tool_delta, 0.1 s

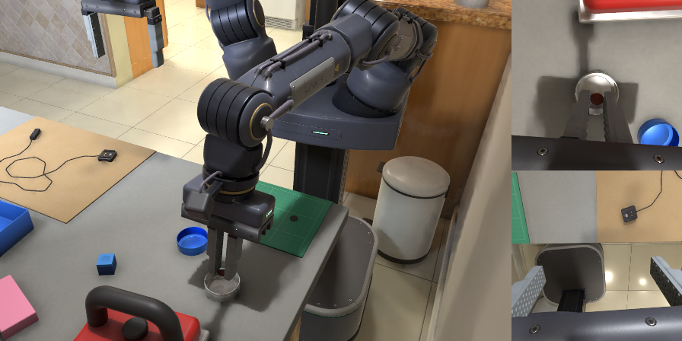R -220 283 757, 0 100 0, -93 0 37, 110. L -43 464 436, -10 99 -14, -90 -2 44, 14. Camera 1356, 0 57 82, 100 0 0

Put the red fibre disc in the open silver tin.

R500500500500500500500 L498500512500500500498
